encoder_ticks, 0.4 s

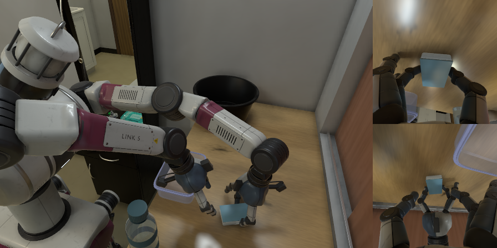R joints 170 -4 44 95 -58 -34 -37, 689 66 900, 43 19 -88, -39 92 1, 68, tips 0 -44 145, 23 103 129, 0 42 146, -23 98 133. L joints 134 1 49 34 -41 -88 136, 779 103 821, -17 -6 -98, 39 -92 -1, 49, tips 0 35 144, 23 -77 145, 0 -32 146, -23 -80 145. Torso joints 49. Camera 768 -352 1462, -26 76 -59, 94 33 0
3979,2007,2549,3125,1393,1657,1623,68,0,-44,145,23,103,129,0,42,146,-23,98,133,3575,2062,2607,2430,1579,1044,3599,49,0,35,144,23,-77,145,0,-32,146,-23,-80,145,49

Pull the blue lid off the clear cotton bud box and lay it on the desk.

3977,2007,2549,3122,1393,1657,1622,68,0,-44,145,23,103,129,0,42,147,-23,102,129,3562,2056,2602,2421,1579,1056,3596,34,0,5,135,23,-77,145,0,10,128,-23,-79,145,49
